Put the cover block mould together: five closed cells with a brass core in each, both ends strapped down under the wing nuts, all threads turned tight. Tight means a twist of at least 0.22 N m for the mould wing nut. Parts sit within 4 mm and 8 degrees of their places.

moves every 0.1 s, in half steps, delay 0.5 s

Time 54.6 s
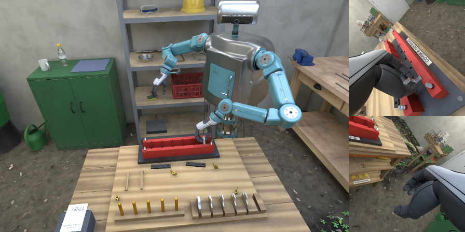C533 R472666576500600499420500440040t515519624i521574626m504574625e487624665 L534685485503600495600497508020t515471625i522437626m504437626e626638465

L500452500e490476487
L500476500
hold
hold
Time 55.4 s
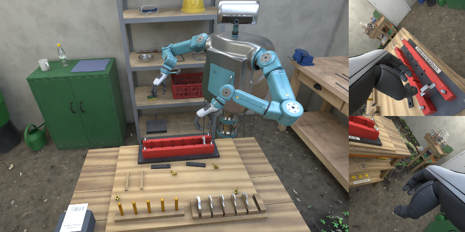C533 R472666576500600499420500440040t515519624i521574626m504574625e487624665 L534666485503600495600497508024t515473625i522433626m504434626e623631461

B536486494
B533487494
B519492496
hold
hold
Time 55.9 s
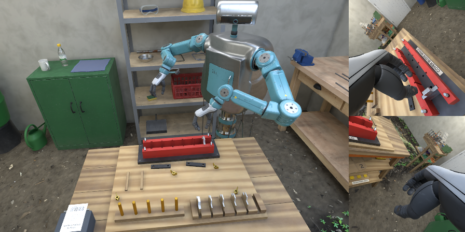C533 R469665576500600499419499441040t515519624i521574626m504574625e484624665 L530665485503600495600498508024t515473625i522433626m504434626e619631460

hold
hold
hold
hold
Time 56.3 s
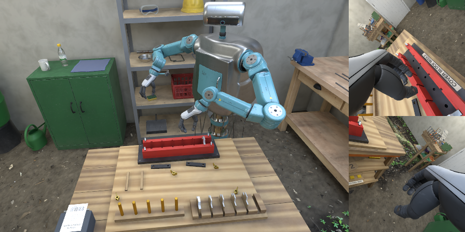C533 R454666574501600500419500442040t515519624i521574626m504574625e472624663 L515666482504600495600497506024t515473625i522433626m504434626e603631456

L504500498
L512502482
L523506462
L539510438
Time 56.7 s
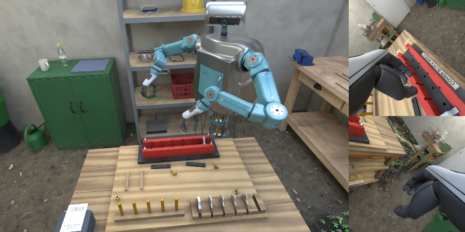C533 R456666575500600499419500442040t515519624i521574626m504574625e472624663 L516666482503600495600497506024t515473625i522433626m504434626e604631456

L551512420503498501500
L557514409
L558516406
L558514406501500502500
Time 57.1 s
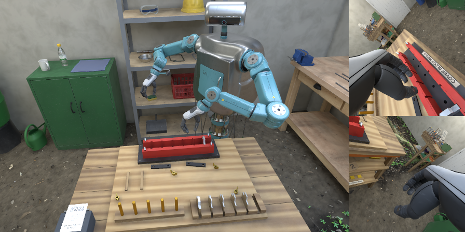C533 R456666575500600499419500442040t515519624i521574626m504574625e472624663 L518666479503600495600497506024t515473625i522433626m504434626e608629456

L559514408
L559514408503498501500
L558514406
L560514405
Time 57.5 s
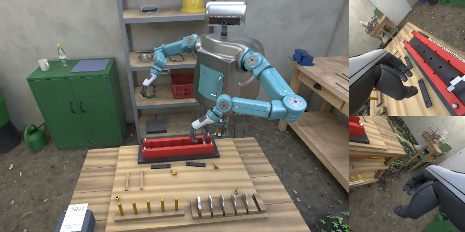C533 R456666575500600499419500442040t515519624i521574626m504574625e472624663 L530669460503600496600498507024t515473625i522433626m504434626e624618456

L558514406501500502500
L559516408
L559516408500498500500
L559516408502498499500
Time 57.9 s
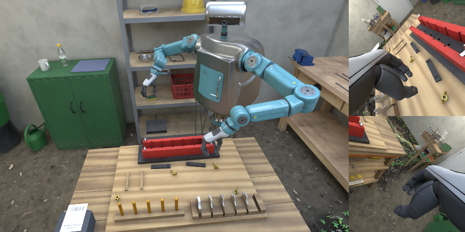C533 R456666575500600499419500442040t515519624i521574626m504574625e472624663 L540672443502600498600498508024t515473625i522433626m504434626e632611457

L557514409
L554514412501500502500
L549514421
L536518446
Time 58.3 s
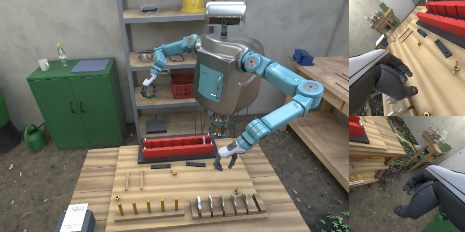C533 R456666575500600499419500442040t515519624i521574626m504574625e472624663 L554676421501600499600499509024t515473625i522433626m504434626e635607458

L520520470
L510516487
hold
hold
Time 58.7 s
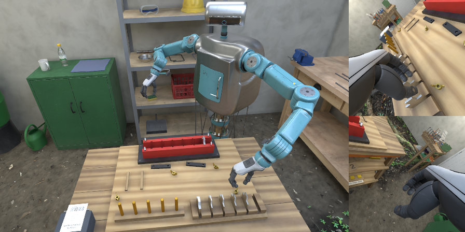C533 R456666575500600499419500442040t515519624i521574626m504574625e472624663 L565679402499600500600501509024t515473625i522433626m504434626e630614457

hold
L497512499t500493500i499507500m500506500
L497526499
L497532499i500507500m500506500
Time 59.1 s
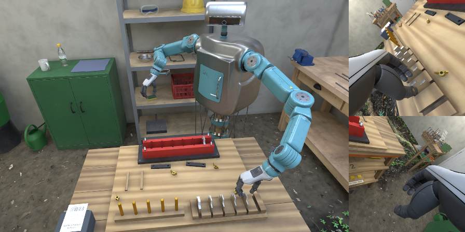C533 R456666575500600499419500442040t515519624i521574626m504574625e472624663 L568681398500600500600500509024t515473625i522433626m504434626e627617456

L500528500499498498500t500495500i500507500m500506500
L498518501t500495500i500507500m500506500
Lt500495499i500508499m500506499
Lt500495499i500506499m500506499
Lt500497499m501501499
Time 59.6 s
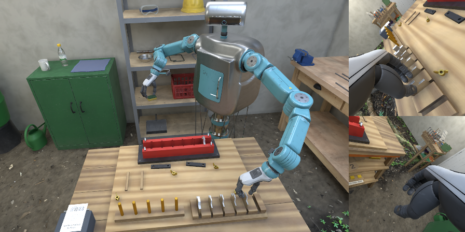C533 R456666575500600499419500442040t515519624i521574626m504574625e472624663 L568685398500600500600500509013t515467625i521439626m504439626e626619456

Lt501491497i499506497m501502498
Lt502485495i499509496m501503498
Lt502484494i499510496m500504498
Lt502486495
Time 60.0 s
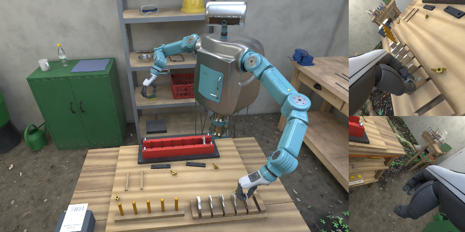C533 R456666575500600499419500442040t515519624i521574626m504574625e472624663 L568688398501600500600499510003t515463625i521446626m504445626e625620457

L500494500
L500486500
L500470500e509478496
L498458505
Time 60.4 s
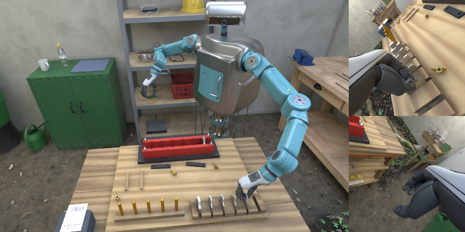C533 R456666575500600499419500442040t515519624i521574626m504574625e472624663 L568688398501600500600499510001t515462624i521447626m504446625e625620457

L487450525
L472452551
L457466574
L452480587
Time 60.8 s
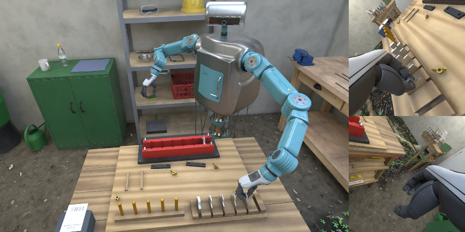C533 R456666575500600499419500442040t515519624i521574626m504574625e472624663 L568686398501600500600499510000t515462624i521447626m504446625e626618456

L449488591
L447488592
L447488592
L447488592
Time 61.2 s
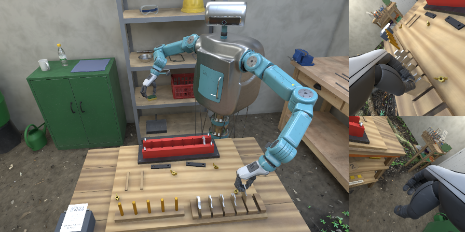C533 R456666575500600499419500442040t515519624i521574626m504574625e472624663 L565678403501600499600499510000t515462624i521447626m504446625e631612457

L447488592
L447488592503502501500
L449488591
L449490591
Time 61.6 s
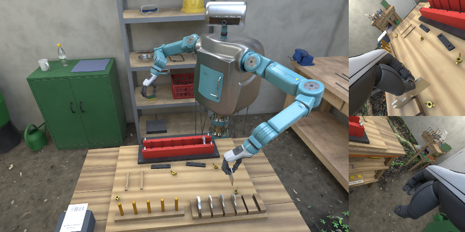C533 R456666575500600499419500442040t515519624i521574626m504574625e472624663 L553674425501600499600499510000t515462624i521447626m504446625e637605458

L447490592
L447490592e459546491
L449494591e447550492
L448498589
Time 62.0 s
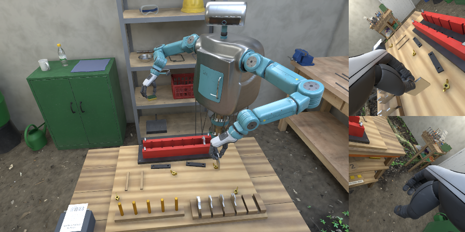C533 R456666575500600499419500442040t515519624i521574626m504574625e472624663 L544672442501600499600499509000t515462624i521447626m504446625e635607458

L451502586
L456502577
L469502556
L481502536
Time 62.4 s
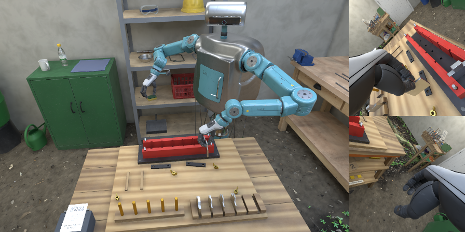C533 R456666575500600499419500442040t515519624i521574626m504574625e472624663 L533670461501600500600499509000t515462624i521447626m504446625e629615456

L490502517
L497500508
hold
hold
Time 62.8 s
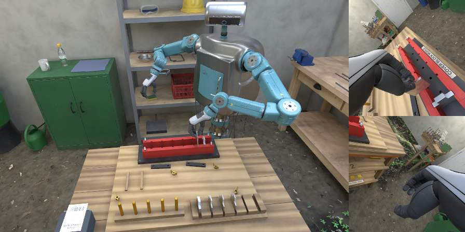C533 R456666575500600499419500442040t515519624i521574626m504574625e472624663 L522670481501600500600499509000t515462624i521447626m504446625e613630457

L502504499500498504500
L502510499499496507500
L503510501498496510500
L503508501499496507500
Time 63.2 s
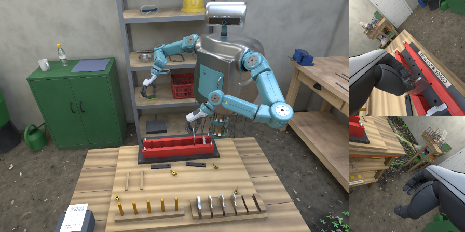C533 R456666575500600499419500442040t515519624i521574626m504574625e472624663 L520670484501600500600499509000t515462624i521447626m504446625e611631457

L497506499500492504500
L496504500499492503500
L500502500498502501500
L507500501500514500500
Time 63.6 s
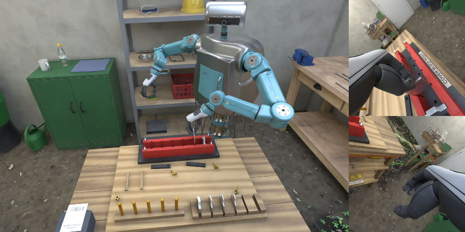C533 R456666575500600499419500442040t515519624i521574626m504574625e472624663 L520672484497600499599503511000t515462624i521447626m504446625e613632458

L504500498500514500500
L496500500500504500500
L497500499500490500500
L503500501500482500500
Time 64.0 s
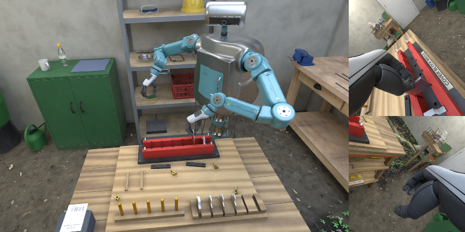C533 R456666575500600499419500442040t515519624i521574626m504574625e472624663 L520673484494600498599506515000t515462624i521447626m504446625e614633459

L501500502
L496502500
L500502500500508500500
L507500501500518500500
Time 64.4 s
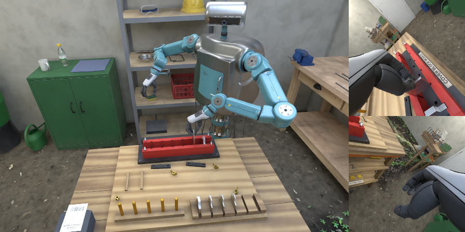C533 R456666575500600499419500442040t515519624i521574626m504574625e472624663 L520673484494600499599506509000t515462624i521447626m504446625e614632458

L502500499500516500500
L493502499500506500500
L496504500500496500500
L502502499500490500500
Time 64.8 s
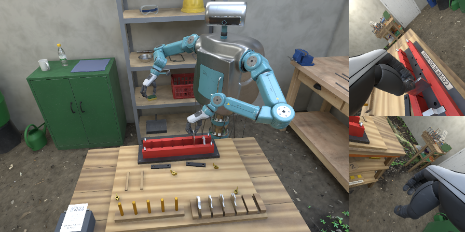C533 R456666575500600499419500442040t515519624i521574626m504574625e472624663 L520673484494600498599506516000t515462624i521447626m504445625e614633459

L503500501500492500500
hold
hold
hold
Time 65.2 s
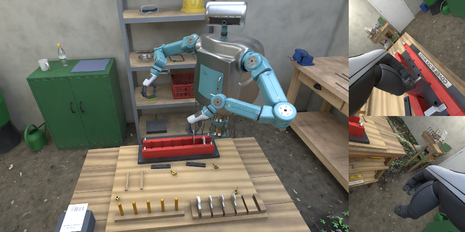C533 R456666575500600499419500442040t515519624i521574626m504574625e472624663 L520674484494600499600506508000t515462624i521447626m504446625e615632458

L502516499
L502534499
L500544500
L501542502
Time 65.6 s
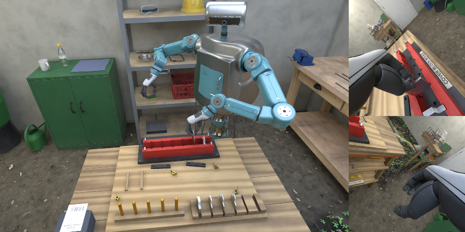C533 R456666575500600499419500442040t515519624i521574626m504574625e472624663 L520674484494600498599506512000t515462624i521447626m504446625e614633459

L500534500
L500526500
L500514500
hold
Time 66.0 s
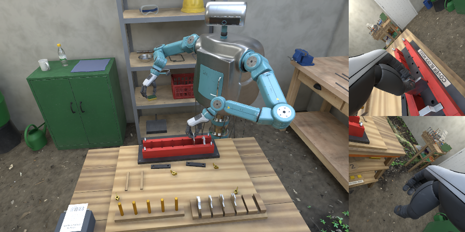C533 R456666575500600499419500442040t515519624i521574626m504574625e472624663 L520680484494600499599506512000t515462624i521447626m504446625e615635460

hold
Lt502490497i499508497m500503499
L500500500t501497499i500503499m500501500
Lt500501500i500499500m500499500
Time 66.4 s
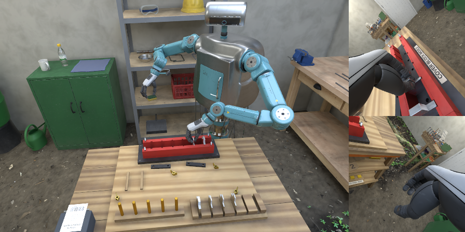C533 R456666575500600499419500442040t515519624i521574626m504574625e472624663 L520686484494600499599506512000t515462624i521447626m504446625e616637461

Lt500501500i500499500m500499500
Lt500501500i500498500m500498500
Lt500502500i500497500m500497500
Lt500506500i500493500m500494500
L500496500t500510500i500489500m500491500
L503478497t500507500m500492500
L505460487
L514454461
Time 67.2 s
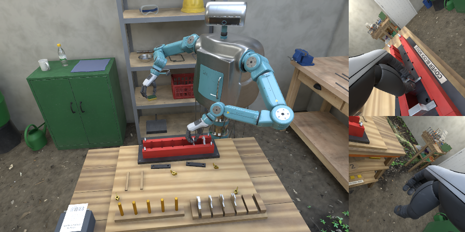C533 R456666575500600499419500442040t515519624i521574626m504574625e472624663 L520685484494600499599506512005t515464624i521445626m504444625e616637461

L527460435501500497500
L535478414
L540492403
L544502397499502498500i500500499
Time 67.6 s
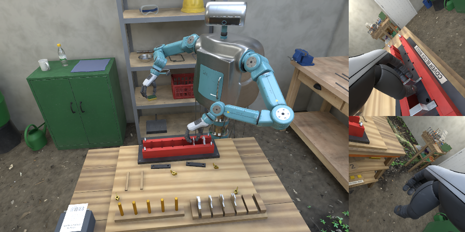C533 R456666575500600499419500442040t515519624i521574626m504574625e472624663 L521683484494600499599506512022t515472624i521435626m504435625e616635460

L543502395499502498500
L543502395501502497500
L544504397
L542504398499500498500
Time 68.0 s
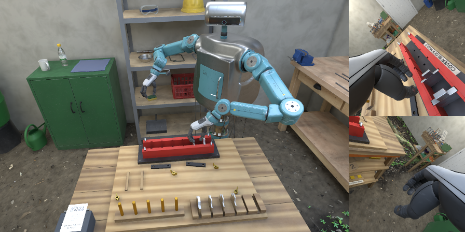C533 R456666575500600499419500442040t515519624i521574626m504574625e472624663 L526676469495600499599505512024t515473624i521434626m504434625e625622457

L542504400499500498500
L542504400501502497500
L544504397
L542502398498502496500
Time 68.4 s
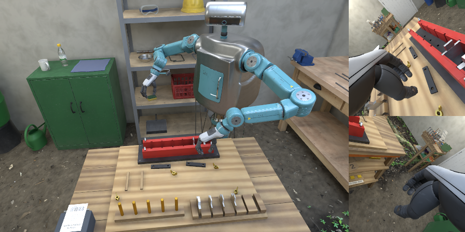C533 R456666575500600499419500442040t515519624i521574626m504574625e472624663 L534676450497600499599504511024t515473624i521434625m504434625e630615457

L542504400e470516491
L540506403
L537510413499500498500
L526518437
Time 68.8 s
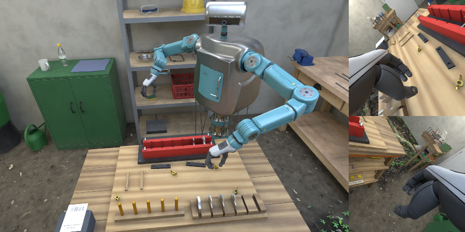C533 R456666575500600499419500442040t515519624i521574626m504574625e472624663 L543677428498600500599502510024t515473624i521434625m504434625e632612457

L516520461499500498500
L509514481
L504504494499500498500
hold
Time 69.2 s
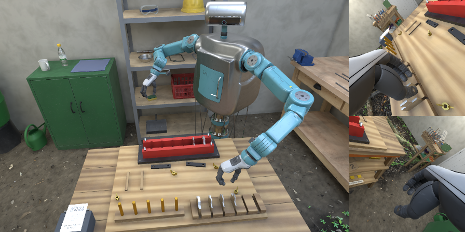C533 R456666575500600499419500442040t515519624i521574626m504574625e472624663 L552678406499600500600501509024t515473624i521434625m504434625e625616455

hold
L500514500t500497500i500501500m500503500
L500528500t500495500i500504500m500505500
L501534502t500495500m500505500
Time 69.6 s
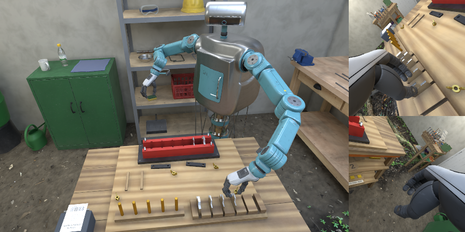C533 R456666575500600499419500442040t515519624i521574626m504574625e472624663 L556681397500600500600500509024t515473624i521434625m504434625e618621454

L500530500t500495500i500504500m500505500
L500518500t500496500i500504500m500505500
Lt500496500i500504500m500505500
Lt500496500i500504500m500505500
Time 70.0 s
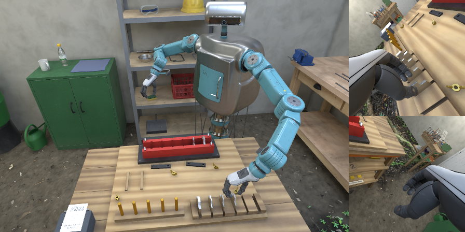C533 R456666575500600499419500442040t515519624i521574626m504574625e472624663 L556683397500600500600500509022t515471624i521434625m504435625e617622455

L500500500t500496500i500504500m500505500
Lt500495500i500504500m500505500
Lt500500499i500504500m500501500
Lt500501499i500504500
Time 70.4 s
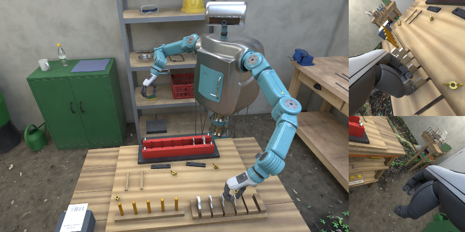C533 R456666575500600499419500442040t515519624i521574626m504574625e472624663 L556688397500600500600500509010t515466624i521439625m504442625e616624455

hold
L500496500t501492498i500502499m500504498
L500486500t501486497i499504498m500506498
L500470500t502482495i499507497m501506497
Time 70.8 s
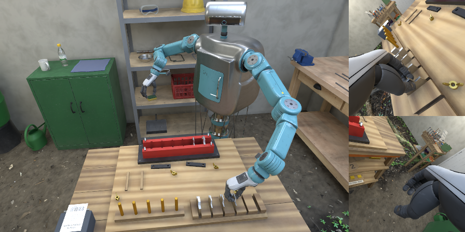C533 R456666575500600499419500442040t515519624i521574626m504574625e472624663 L556688397500600500600500509003t515463625i521443625m504445626e616624455

L497456503t501485495m501507497
L483448527i500508496
L470450552
L457466574i499509496
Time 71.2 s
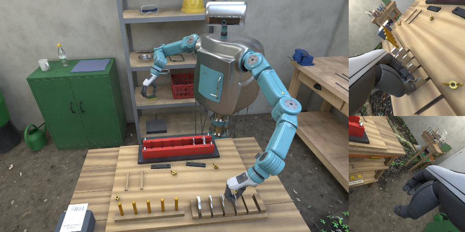C533 R456666575500600499419500442040t515519624i521574626m504574625e472624663 L556688397500600500600500509003t515464624i521446625m504446626e616624455

L450482586
L446490592
L446490592
L447488592
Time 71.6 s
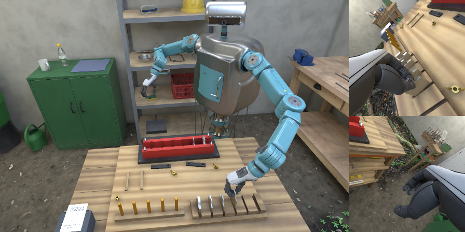C533 R456666575500600499419500442040t515519624i521574626m504574625e472624663 L553679401500600500600500509000t515461624i521445625m504446626e622618455

L447488592e494494496
L447488590e487500495
L445488590e479514496
L446488592
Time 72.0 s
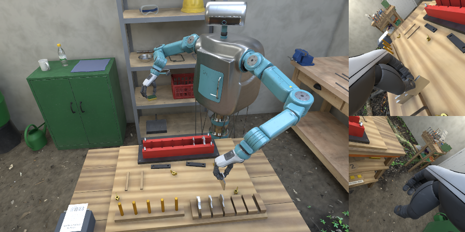C533 R456666575500600499419500442040t515519624i521574626m504574625e472624663 L543675419501600500600499509000t516460624i521445625m504446626e627615456

L447488592
L447490590
L447492590
L447494590
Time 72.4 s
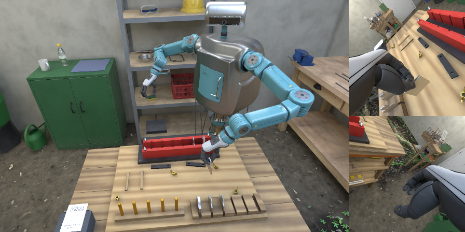C533 R456666575500600499419500442040t515519624i521574626m504574625e472624663 L532672438500600499600500509000t516460624i521445625m504446626e625616455

L447496590
L450500586
L456504577
L468504557t500487495m500508496
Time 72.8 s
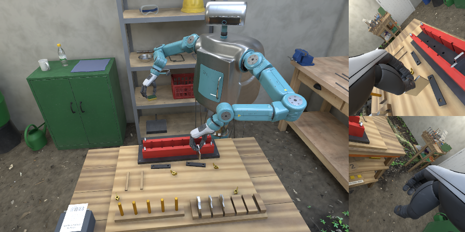C533 R456666575500600499419500442040t515519624i521574626m504574625e472624663 L521670458500600500600500509000t516460624i521445625m504446626e616623455

L479502537
L490500517
hold
hold
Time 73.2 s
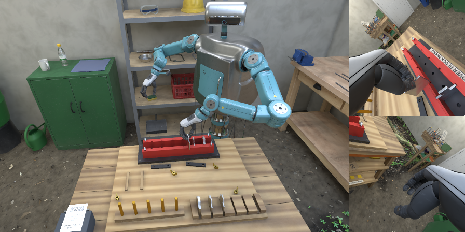C533 R456666575500600499419500442040t515519624i521574626m504574625e472624663 L510670476500600500600500509000t516460624i521445625m504446626e602631457

L500504500498510501500
L501506502494518502500
L501508502494520502500
L501508502494516502500
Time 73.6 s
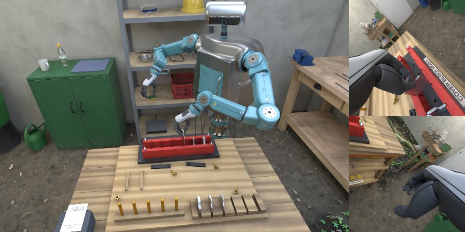C533 R456666575500600499419500442040t515519624i521574626m504574625e472624663 L507670483500600500600500509000t515461624i520445625m503447626e598634458

L498506501496506500500
L496504500498496501500t499487495i500509497
L500502500500502500500
L507500501500514500500
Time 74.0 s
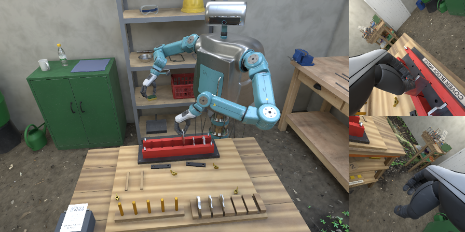C533 R456666575500600499419500442040t515519624i521574626m504574625e472624663 L507671483499600497600501501000t515461624i520445625m503447626e599633458

L504500498500514500500
L497500499500504500500
L498500501500492500500
L503500501500482500500
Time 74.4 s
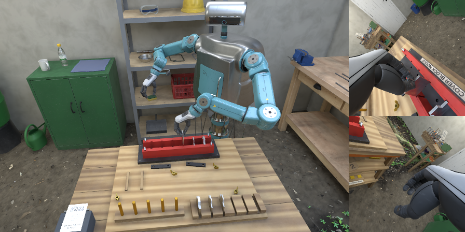C533 R456666575500600499419500442040t515519624i521574626m504574625e472624663 L506673483498600495600501497000t515461624i521445625m503447626e598634458

L500500500500486500500
L496502500
L500502500500510500500
L506500500500520500500
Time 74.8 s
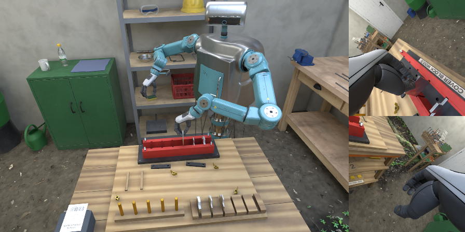C533 R456666575500600499419500442040t515519624i521574626m504574625e472624663 L506673483498600495600501491000t515461624i521445625m503447626e599633458

L502500499e503486492
L494500500
L496502500500496500500
L500504500500492500500
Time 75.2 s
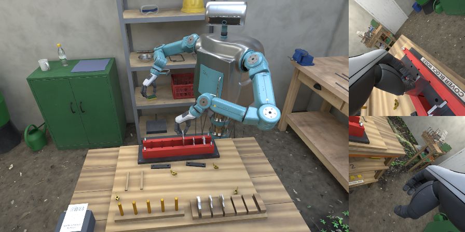C533 R456666575500600499419500442040t515519624i521574626m504574625e472624663 L506673483499600495600501498000t515461624i521445625m503447626e599634458

L503504501500492500500
hold
L500498500
hold
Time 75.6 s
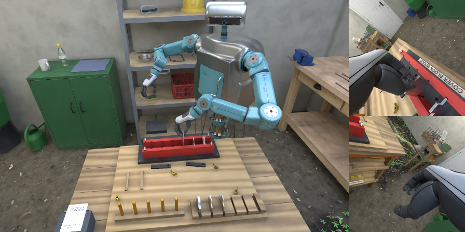C533 R456666575500600499419500442040t515519624i521574626m504574625e472624663 L506674483498600495600501491000t515461624i521445625m503448626e599632457

L500502500
L500516500
L500532500
L502542499
